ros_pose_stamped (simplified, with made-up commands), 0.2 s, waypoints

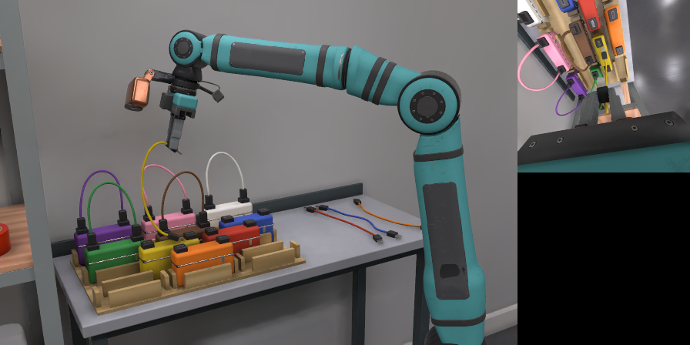R 659 302 341, 12 24 -96, -92 40 -1, 19. Base. Camera -441 1145 645, 67 -69 -27, -72 -69 -3
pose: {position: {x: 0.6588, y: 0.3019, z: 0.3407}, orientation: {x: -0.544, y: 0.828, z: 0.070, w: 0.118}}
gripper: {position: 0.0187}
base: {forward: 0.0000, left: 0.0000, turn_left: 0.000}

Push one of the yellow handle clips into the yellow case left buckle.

pose: {position: {x: 0.6821, y: 0.3280, z: 0.2960}, orientation: {x: -0.361, y: 0.908, z: 0.066, w: 0.202}}
gripper: {position: 0.0000}
base: {forward: -0.0001, left: -0.0001, turn_left: 0.000}
